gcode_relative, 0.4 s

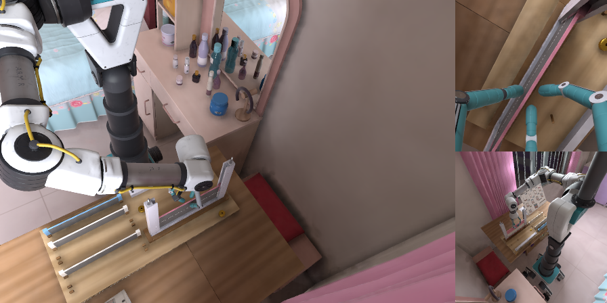R 459 27 137, 2 1 -100, -100 1 -2, 24, tips 0 -18 200, 16 9 199, -15 9 200. Base. Camera 805 -234 1109, -38 41 -83, 56 82 15

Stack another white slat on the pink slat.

G91 G1 X-38.7 Y-14.7 Z18.3
